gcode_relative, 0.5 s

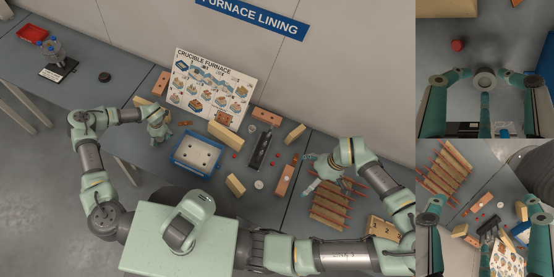R 337 -411 1091, 0 0 -100, 0 100 0, 142, tips 0 -82 147, 71 41 147, -71 41 147. L 503 240 804, 0 0 -100, 26 -96 0, 54, tips 0 36 146, 31 -17 146, -31 -17 146. Base. Camera -28 -37 1953, 45 3 -89, 19 -98 6

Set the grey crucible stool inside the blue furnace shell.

T2 G91 G1 X0.1 Y-0.1 Z-0.8 A0.0 B0.0 C0.0 S49.6
T2 M100 (thumb) 0.0 -4.2 0.0
T2 M100 (index) -4.4 2.1 -0.1
T2 M100 (middle) 4.4 2.1 -0.1
